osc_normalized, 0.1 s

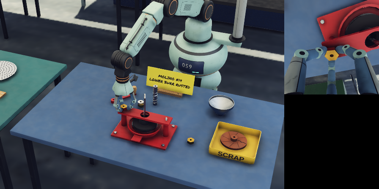R 623 -173 898, -1 0 -100, 73 68 -1, 25, tips 0 -21 145, 18 10 145, -18 10 145. Base. Camera 2041 475 2047, -77 -30 -57, -36 93 0

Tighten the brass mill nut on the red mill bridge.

[0.000, 0.000, 0.000, -0.011, -0.004, -0.327, 0.85, 0.000, 0.000, 0.000, 0.000, 0.000, 0.000, 0.000, 0.000, 0.000, 0.000, 0.000, 0.000]
